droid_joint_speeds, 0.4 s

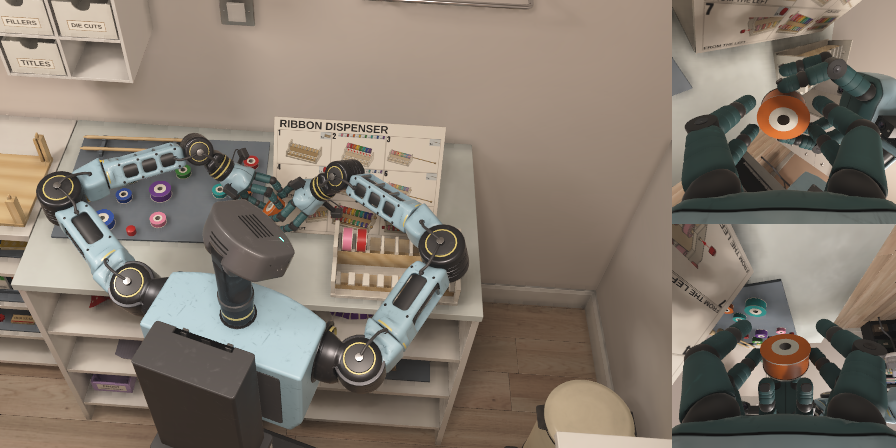R joints 107 23 -103 91 -46 50 45, 457 90 159, -9 66 -74, -99 -14 0, 66, tips 19 -41 131, 19 41 131, -19 36 132, -19 -32 131. L joints 111 67 -105 114 -48 54 -47, 452 118 177, 10 -74 -67, 10 -66 74, 58, tips 18 37 131, 19 -37 131, -19 -38 131, -19 37 131. Torso joints 570. Base. Camera -611 -408 1544, 60 20 -77, 35 -94 2

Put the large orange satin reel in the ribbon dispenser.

[0.16, 0.09, -0.07, -0.05, -0.05, 0.36, -0.07, 0.40, 0.000, 0.000, 0.000, 0.000, 0.000, 0.000, 0.000, 0.000, 0.000, 0.000, 0.000, 0.000, 0.19, 0.30, -0.03, -0.14, -0.01, 0.51, -0.15, 0.49, 0.000, 0.000, 0.000, 0.000, 0.000, 0.000, 0.000, 0.000, 0.000, 0.000, 0.000, 0.000, 0.000, 0.000, 0.000, 0.000]
